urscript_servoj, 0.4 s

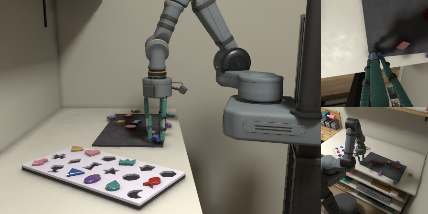R joints 51 -77 23 135 -7 26 -33, 396 -6 862, -1 0 -100, 79 -61 0, 38. Torso joints 731. Base. Camera 73 1086 1197, 27 -94 -20, -96 -28 0
servoj([0.8820, -1.3359, 0.3966, 2.3550, -0.1189, 0.4586, -0.5724])
rq_move(180)
set_torso([0.731])
set_base([0.000, 0.000, 0.0000])

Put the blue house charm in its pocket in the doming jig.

servoj([0.8736, -1.3194, 0.3363, 2.3459, -0.1254, 0.5382, -1.1628])
rq_move(199)
set_base([0.000, 0.000, -0.0001])
